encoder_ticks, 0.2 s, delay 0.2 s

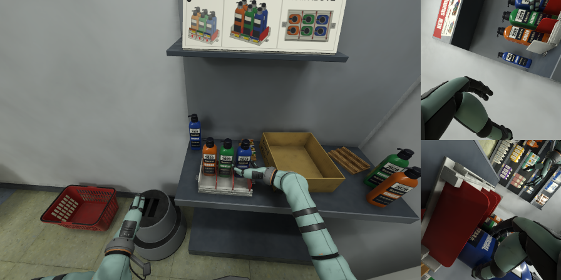R joints 5 18 6 103 89 -58 -120, 515 -242 917, 96 3 -29, -4 100 -2, 57, tips 11 4 105, 19 74 105, 4 75 105. L joints 36 55 -86 131 -18 -100 112, 392 160 917, 74 15 -66, -66 36 -66, 65, tips 12 0 104, 18 -78 105, 3 -78 105. Torso joints 301. Base. Head -11 38. Camera 113 -17 1437, 73 -15 -67, -19 -98 1
2108,2247,2118,3221,3062,1390,680,57,11,4,105,19,74,105,4,75,105,2459,2671,1068,3534,1840,907,3318,65,12,0,104,18,-78,105,3,-78,105,301,0,0,2048,1920,2478

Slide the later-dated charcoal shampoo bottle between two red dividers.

2104,2248,2118,3228,3061,1390,684,60,10,3,105,19,75,105,5,77,105,2459,2671,1068,3534,1839,907,3318,65,12,0,104,17,-78,105,3,-78,105,301,0,0,2048,1921,2478
